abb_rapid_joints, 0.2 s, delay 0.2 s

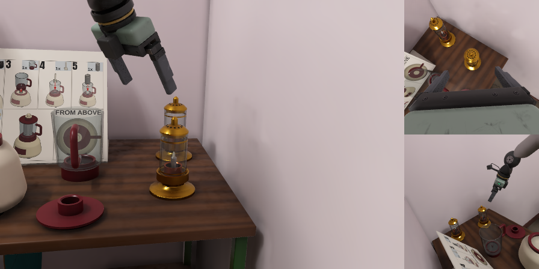R joints -66 29 -32 101 31 25 159, 514 407 996, 41 32 -86, 61 -79 0, 110. Torso joints 493. Camera 456 -291 1106, 23 93 -29, 97 -22 5
MoveAbsJ [-65.5,28.6,-31.5,101.0,30.5,25.3,159.3], vmax, fine, tool0;
g_MoveTo 109.7;
Set_torso [493.2];

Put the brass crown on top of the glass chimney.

Stop;
